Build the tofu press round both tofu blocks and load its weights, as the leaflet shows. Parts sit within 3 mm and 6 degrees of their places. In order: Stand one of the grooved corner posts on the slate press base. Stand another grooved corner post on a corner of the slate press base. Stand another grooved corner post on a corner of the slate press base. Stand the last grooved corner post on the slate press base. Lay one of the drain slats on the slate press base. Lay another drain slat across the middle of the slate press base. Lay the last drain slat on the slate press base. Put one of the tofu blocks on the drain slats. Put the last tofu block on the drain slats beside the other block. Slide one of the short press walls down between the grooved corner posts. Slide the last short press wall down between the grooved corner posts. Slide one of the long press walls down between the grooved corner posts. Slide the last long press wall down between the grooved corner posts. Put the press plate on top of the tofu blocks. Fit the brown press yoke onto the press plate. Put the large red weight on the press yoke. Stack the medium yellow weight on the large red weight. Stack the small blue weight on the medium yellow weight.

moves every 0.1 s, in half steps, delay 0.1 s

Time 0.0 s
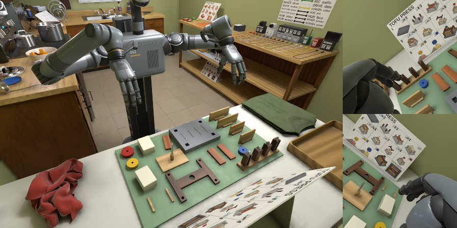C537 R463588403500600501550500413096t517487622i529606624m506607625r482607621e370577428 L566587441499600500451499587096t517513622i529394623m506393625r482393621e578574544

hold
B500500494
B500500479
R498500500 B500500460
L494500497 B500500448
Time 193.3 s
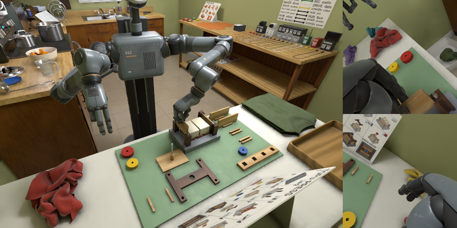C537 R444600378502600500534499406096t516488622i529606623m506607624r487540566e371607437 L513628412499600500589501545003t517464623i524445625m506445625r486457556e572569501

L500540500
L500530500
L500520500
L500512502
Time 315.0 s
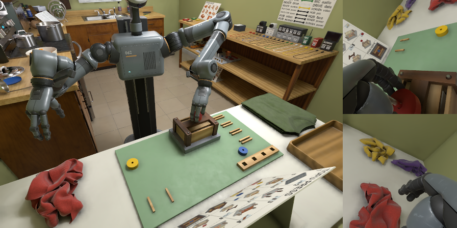C537 R399601370502600499500499400096t516488622i529606623m506607624r487540566e353608451 L531626421498600502526499597055t517490624i527420625m506419625r486458556e570544521

Lt500511500i501488500m500488500r500502506
Lt500508500i501490500r500502508
hold
Lr500500504
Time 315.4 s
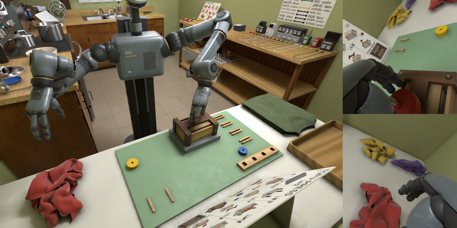C537 R399601370502600499500499400096t516488622i529606623m506607624r487540566e353608451 L531626421498600502526499597075t516499624i528408625m506408625r487460563e570544521

hold
hold
L500498500r500500501
L500488500
L500472500
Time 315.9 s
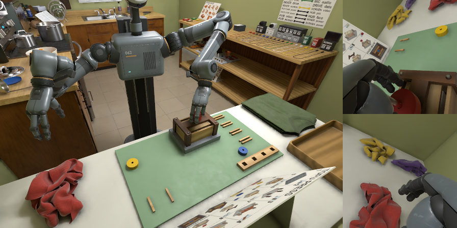C537 R399601370502600499500499400096t516488622i529606623m506607624r487540566e353608451 L531625421498600502526499597076t516500624i528408625m506407625r487460566e570544521

L492450497
L481426490
L462424477500502498500
L437442458e472464451
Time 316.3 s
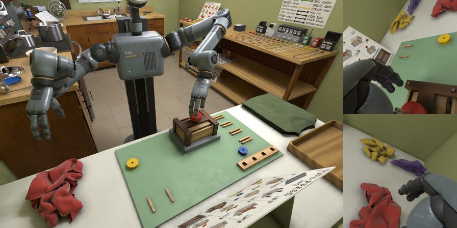C537 R399601370502600499500499400096t516488622i529606623m506607624r487540566e353608451 L528614419498600501526499597076t516500624i528408625m506407625r487460567e569541523

L420470447e464464429
L413496440e459474418
L413516442e456486414
L417528444498500500500e453496416
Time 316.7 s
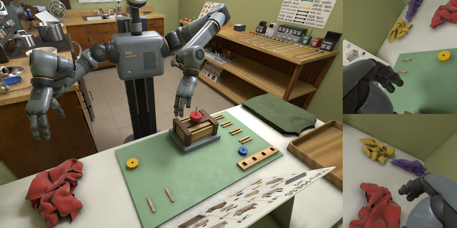C537 R399601370502600499500499400096t516488622i529606623m506607624r487540566e353608451 L508610406499600502526498596076t516500624i528408625m506407625r487460567e559534504

L418536447e451504415
L418542447e449514417
L420548447498502500500e449524421
L424552447e446532425
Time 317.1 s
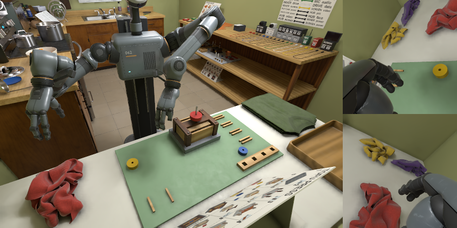C537 R399601370502600499500499400096t516488622i529606623m506607624r487540566e353608451 L490619394499600502527498596076t516500624i528408625m506407625r487460567e548536485

L426554449e444536431
L426558451e442544435
L428562451e439550438
L432566452
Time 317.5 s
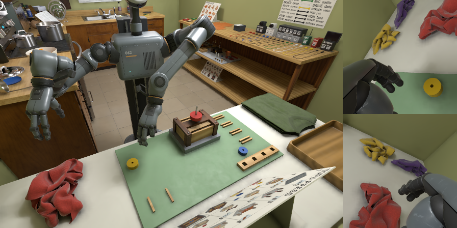C537 R399601370502600499500499400096t516488622i529606623m506607624r487540566e353608451 L476629385499600502527498596076t516500624i528408625m506407625r487460567e537543474

L436566456496500500500
L443568461
L457560468498500500500
L476548482e465538483
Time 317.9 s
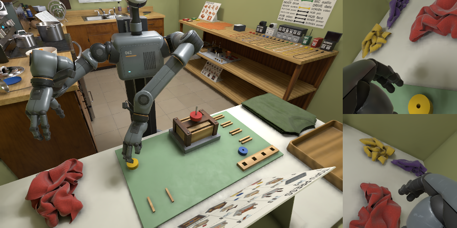C537 R399601370502600499500499400096t516488622i529606623m506607624r487540566e353608451 L461645375500600502527498596076t516500624i528408625m506407625r487460567e521559462

L491530491
hold
L502502500
L502500500
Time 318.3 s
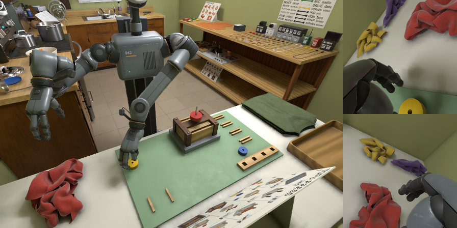C537 R399601370502600499500499400096t516488622i529606623m506607624r487540566e353608451 L460649374500600501527499596076t516500624i528408625m506407625r487460567e519561461

hold
hold
hold
L502500500
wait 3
L500500500
hold
L500500500
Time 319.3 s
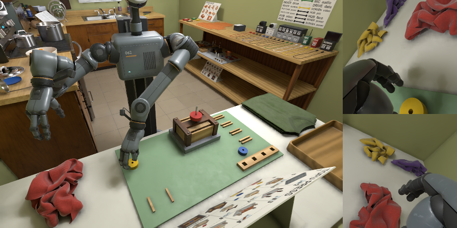C537 R399601370502600499500499400096t516488622i529606623m506607624r487540566e353608451 L460649374500600501527499596076t516500624i528408625m506407625r487460567e519562461

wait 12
L500512500t500496500i500504500m500505500
L500526500
L500532500t500496500
L502530500498500500500t500496500i500504500m500505500
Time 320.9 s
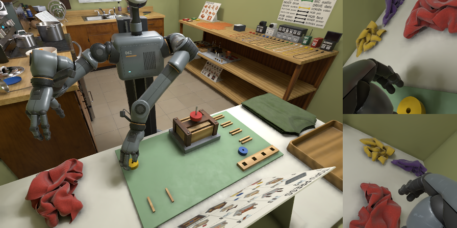C537 R399601370502600499500499400096t516488622i529606623m506607624r487540566e353608451 L460653374500600501527499596069t517497624i527411625m506411625r487460567e519565460

L500526502t500496500m500505500
L500520502t500496500i500504500m500505500
L500512500t500496500i500504500m500505500
L500506500t500496500i500504500m500505500
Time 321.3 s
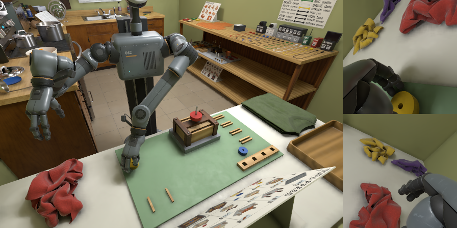C537 R399601370502600499500499400096t516488622i529606623m506607624r487540566e353608451 L460658374500600500527500596061t517493624i527414625m506416625r487460567e519568460

L500504500t500496500i500504500m500505500
Lt500496500i500504500m500506500
Lt500496500i500505500
Lt500496500i500505500m500506500
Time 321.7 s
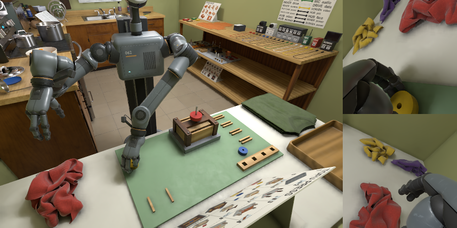C537 R399601370502600499500499400096t516488622i529606623m506607624r487540566e353608451 L460659374500600500527500596052t517489624i527419625m506421625r487460567e518569460

Lt500496500i499506500m500506500
Lt500501500i499506500
Lt500501500i499506500m500503500
Lt500499500i500501500m500502499
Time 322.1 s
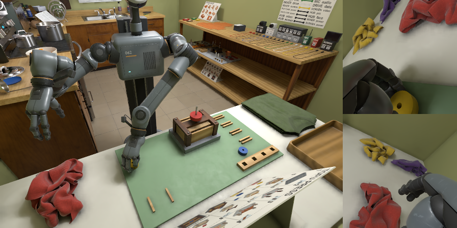C537 R399601370502600499500499400096t516488622i529606623m506607624r487540566e353608451 L460659374500600500527500596045t517488624i526427625m506426625r487460567e519569460

Lt501487499i500505499m500506498r500500499
Lt502477497i499509498m500510497r500500497
Lt502471494i499513497m500513496
Lr500500497
Lt502471493i499514496m500515495r500500497
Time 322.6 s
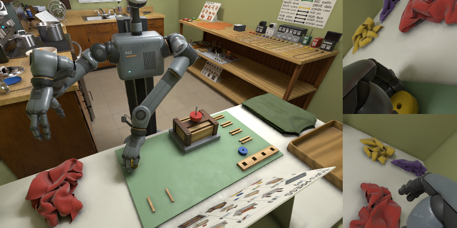C537 R399601370502600499500499400096t516488622i529606623m506607624r487540566e353608451 L460659374500600501527500596041t517485624i526428625m506427625r487460564e519569460

Li499514497r500500497
Lr500500497
Lr500500497
hold
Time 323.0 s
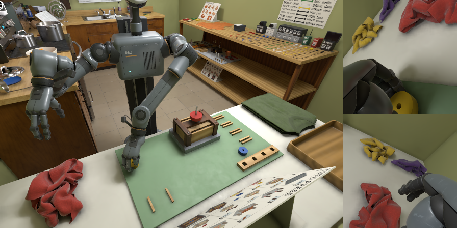C537 R399601370502600499500499400096t516488622i529606623m506607624r487540566e353608451 L460659374500600501527500596040t516485624i526428625m506428625r487460560e518568460

Lm500514496r500499498
hold
hold
Lr500499499
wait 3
L504482500
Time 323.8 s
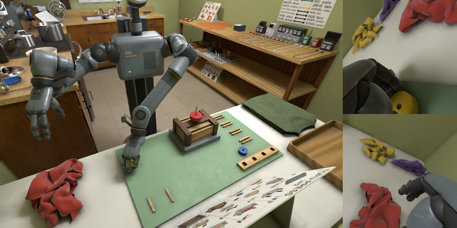C537 R399601370502600499500499400096t516488622i529606623m506607624r487540566e353608451 L460659374500600500527500596040t516485624i526429625m506428625r487458557e519569460

L510460505e510464505
L527438516t503474495i499512497m500513496r500499499
L545424532t504472494i499514497m500515495
L562420544
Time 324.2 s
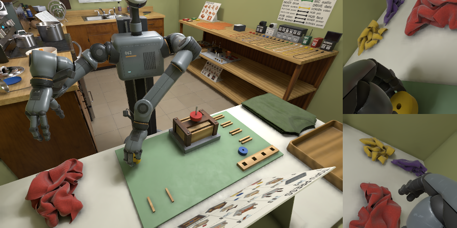C537 R398601370502600499500499400096t516488622i529606623m506607624r487540566e353608451 L466647378500600500527500596040t516484624i526428625m506428625r486457556e526558463

L570424548e564430546
R502500500 L576430549m500514495e561430556
R500500502 L574434551
L576438553
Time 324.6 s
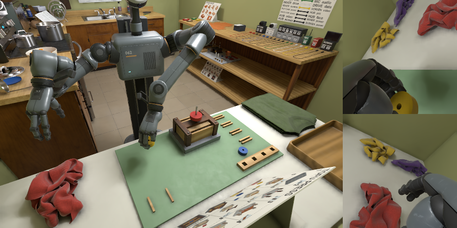C537 R399601370502600499500499400096t516488622i529606623m506607624r487540566e353608451 L482632388500600500527501596040t517485624i526429625m506428625r486457556e541544475

L578440553
L580442553e549458577
L582444553502498498500e545462582
L581446555e544472586
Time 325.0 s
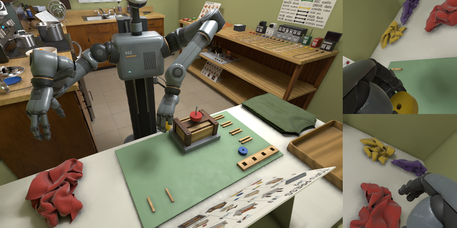C537 R399601370502600499500499400096t516488622i529606623m506607624r487540566e353608451 L499620399500600500526500596040t517485624i526429625m506428625r486457556e553536492

L583448556e544480588
L585452556e542490592
L585454556e540502594
R500500500 L583464556e536512590
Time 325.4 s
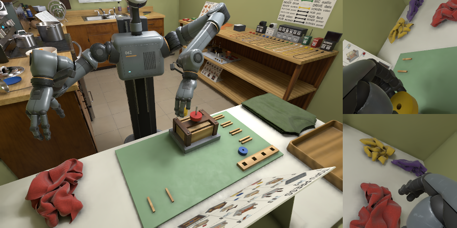C537 R399601370502600499500499400096t516488622i529606623m506607624r487540566e353608451 L518610411500600500526500597040t517485624i526429625m506428625r486457556e563534512

L578472551e531518581
L557492539e521518558
L534508523
L515508509
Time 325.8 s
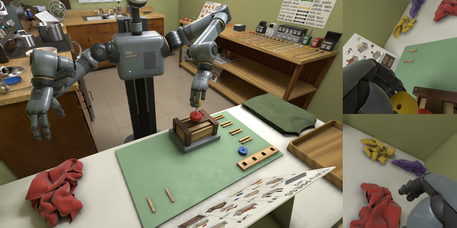C537 R399601370502600499500499400096t516488622i529606623m506607624r487540566e353608451 L530607419500600500526500596040t517485624i526429625m506428625r486457556e567537524

L504502502
hold
L500496502500498500500
hold
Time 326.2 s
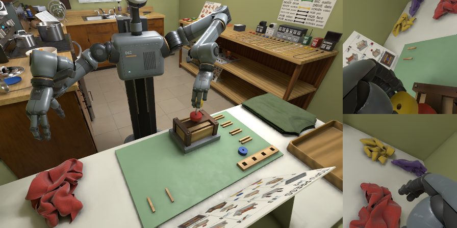C537 R399601370502600499500499400096t516488622i529606623m506607624r487540566e353608451 L531608420500600500526500597040t517485624i526429625m506428625r486457556e568538526

L500498500
hold
hold
hold
hold
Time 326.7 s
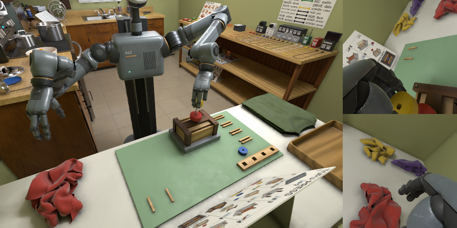C537 R399601370502600499500499400096t516488622i529606623m506607624r487540566e353608451 L531608420500600500526500597040t517485624i526429625m506428625r486457556e568538526

hold
Lt502471493
hold
hold
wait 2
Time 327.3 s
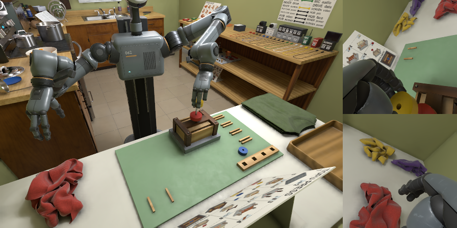C537 R399601370502600499500499400096t516488622i529606623m506607624r487540566e353608451 L531608420500600500526500597040t516484624i526429625m506428625r486457556e568538526

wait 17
Lt504472493
hold
hold
L498504502
L498510504498502502500
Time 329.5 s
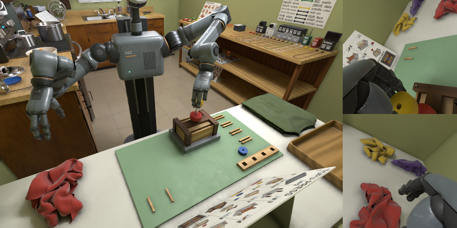C537 R399601370502600499500499400096t516488622i529606623m506607624r487540566e353608451 L531608420500600500526500597040t517484623i526428625m506428625r486457556e568538526

L498510504
L498508502
L500506502
L500506500
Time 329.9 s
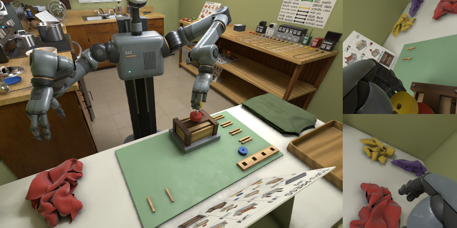C537 R399601370502600499500499400096t516488622i529606623m506607624r487540566e353608451 L531610420499600500526501596040t517484623i526428625m506428625r486457556e569539526

L500506500
L500506500
hold
hold
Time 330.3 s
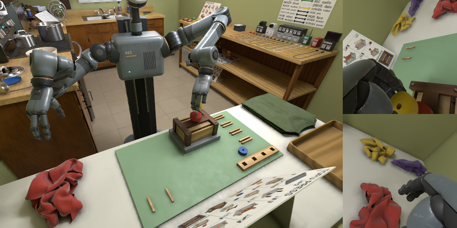C537 R399601370502600499500499400096t516488622i529606623m506607624r487540566e353608451 L531612420499600500526501596040t517484623i526428625m506428625r486457556e569539525

hold
hold
L500498502
L498498502
L498498502
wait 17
Lt502472494m500514496
hold
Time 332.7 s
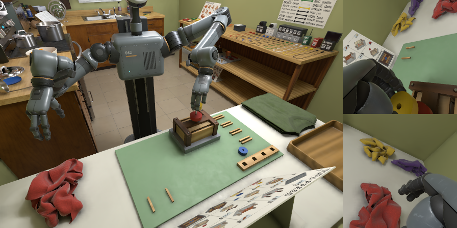C537 R399601370502600499500499400096t516488622i529606623m506607624r487540566e353608451 L530612420499600500526501596040t517484623i526428625m506428625r486457556e569539525

hold
hold
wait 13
L500500500
L500512502
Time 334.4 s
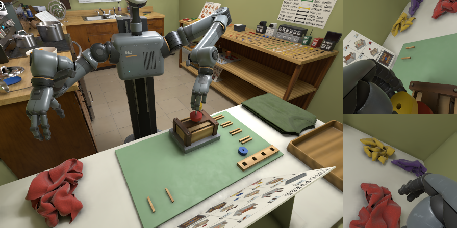C537 R399601370502600499500499400096t516488622i529606623m506607624r487540566e353608451 L530612420499600499526501596040t516484624i526429625m506428625r486457556e569539525

L500528502e507516495
L500538502
L502540500
L500530500
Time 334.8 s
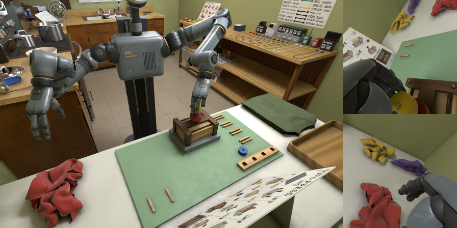C537 R399601370502600499500499400096t516488622i529606623m506607624r487540566e353608451 L531619420499600500526501596040t516484624i526429625m506428625r486457556e570543523

L500516500
hold
L500500502
hold
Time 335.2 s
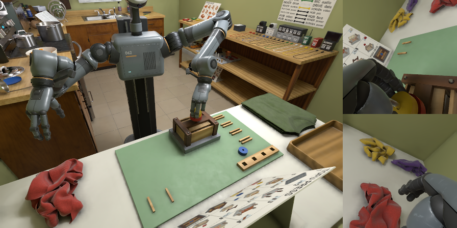C537 R399601370502600499500499400096t516488622i529606623m506607624r487540566e353608451 L531622420499600499526501596040t516484624i526429625m506428625r486457556e570543523

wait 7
Lt504472493
hold
hold
hold
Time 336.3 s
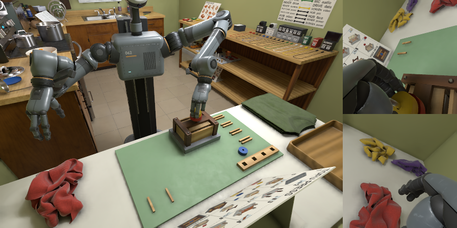C537 R399601370502600499500499400096t516488622i529606623m506607624r487540566e353608451 L531622421499600499526501596040t517484623i526428625m506428625r486457556e570543523

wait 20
Lt502476495i499512497m500512496
Lt501490499i500505499m500505499
Lt500501500i500499500m500499500
Lt500501500i500499500
Lt500501500i500498500m500498500
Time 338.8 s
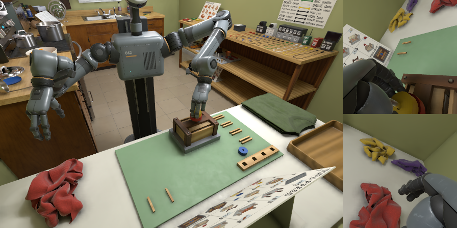C537 R399601370502600499500499400096t516488622i529606623m506607624r487540566e353608451 L531622420499600499526501596043t517486624i526427625m506426626r486457556e570543523

Lt500502500i500498500m500498500
Lt500504500i500495500m500495500
Lt500508499i501490499m500490499r500501505
Lt500511500i501486500m500487499
Lt500506500i501489500r500501505
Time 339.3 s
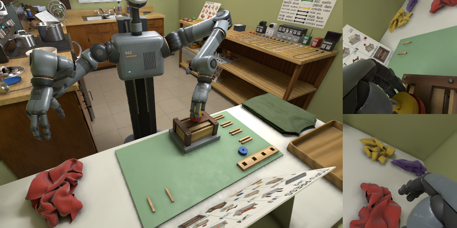C537 R399601370502600499500499400096t516488622i529606623m506607624r487540566e353608451 L531622421499600499526501596053t517490624i526422625m506421626r486457557e570543523

Lr500501505
Lt500499500r500501505
Lr500501504
L500498500
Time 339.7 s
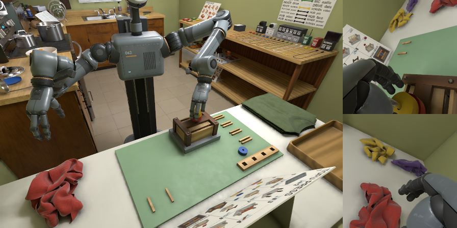C537 R399601370502600499500499400096t516488622i529606623m506607624r487540566e353608451 L531622421499600499526501596069t517496624i527411625m506411625r487459565e570543523

L500496500
L500484500
L500466500500498500500
L510454495500486500500
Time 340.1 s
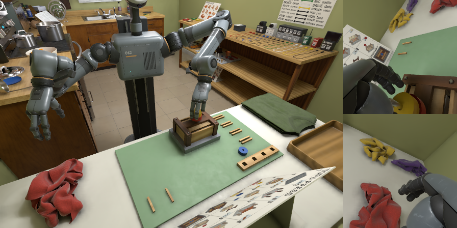C537 R399601370502600499500499400096t516488622i529606623m506607624r487540566e353608451 L531620420499600499526501597069t517496624i527411625m506411625r487459566e570542524

L523450490500474500500
L531458487500468500500
L535472485500464500500
L536484483500462500500e495490491
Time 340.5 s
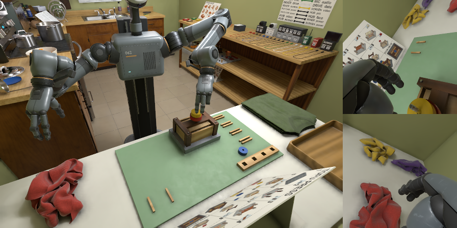C537 R399601370502600499500499400096t516488622i529606623m506607624r487540566e353608451 L536610418499600499507501600069t517496624i527411625m506411625r487459566e570541526

L534490483500464500500e493488487
L534492483500464500500
L533496485500464500500
L533498485500462500500
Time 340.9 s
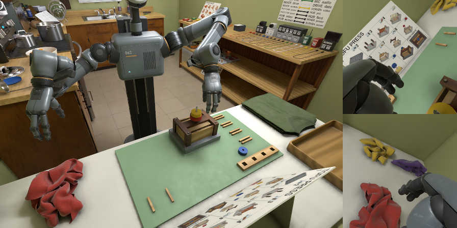C537 R399601370502600499500499400096t516488622i529606623m506607624r487540566e353608451 L544608414499600499478500598069t517496624i527411625m506411625r487459566e569539523

L536502483500462498500
L536504483500464498500
L533506485500464500500
L533506485500464500500e489490471
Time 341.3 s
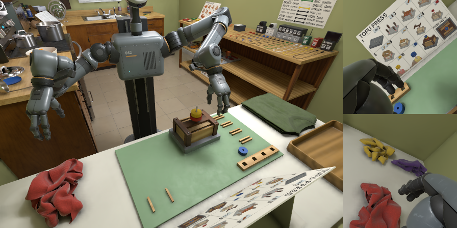C537 R399601370502600499500499400096t516488622i529606623m506607624r487540566e353608451 L551608411500600500451500587069t517496624i527411625m506411625r487459566e567539517

L535508485500462500500
L536510483500462498500
L534512483500464498500
L534514483500464500500
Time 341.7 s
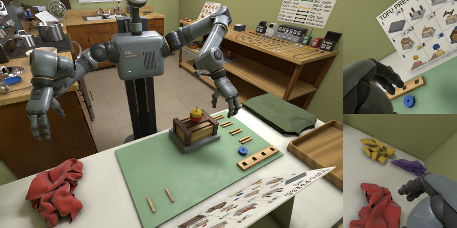C537 R399601370502600499500499400096t516488622i529606623m506607624r487540566e353608451 L559611407500600500429500570069t517496624i527411625m506411625r487459566e565538510

L534516483500464500500
L535518485500462500500
L535520485500462500500e482504458
L533522485500464500500e480506456
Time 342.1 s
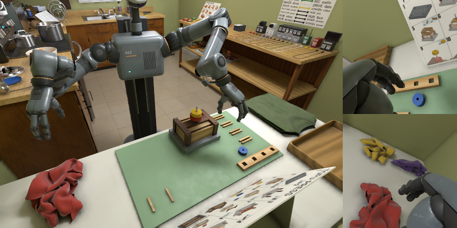C537 R399601370502600499500499400096t516488622i529606623m506607624r487540566e353608451 L567614403499600500412500547069t517496624i527411625m506411625r487459566e561539501

L534524483500464498500e480512454
L536528483500464498500
L536534483500462500500
L533538485500462500500
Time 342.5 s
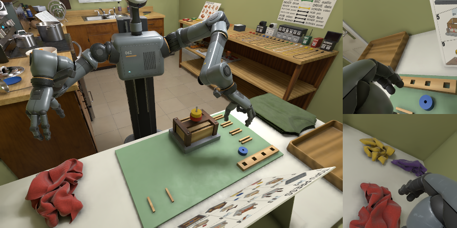C537 R399601370502600499500499400096t516488622i529606623m506607624r487540566e353608451 L575620400500600500402500520069t517496624i527411625m506411625r487459566e557543491

L533542485500464500500
L536554483500464500500
L536566483500464500500
L529578487500468500500e470564449
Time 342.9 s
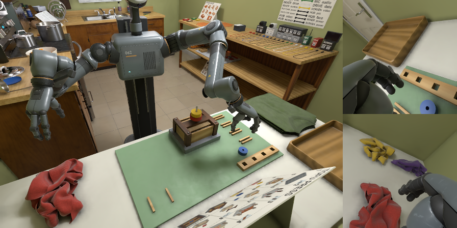C537 R399601370502600499500499400096t516488622i529606623m506607624r487540566e353608451 L582631396499600501400499492069t517496624i527411625m506411625r487459566e553554479

L523584490500476498500
L515570493500486498500
L506550497
L502524500498498500500
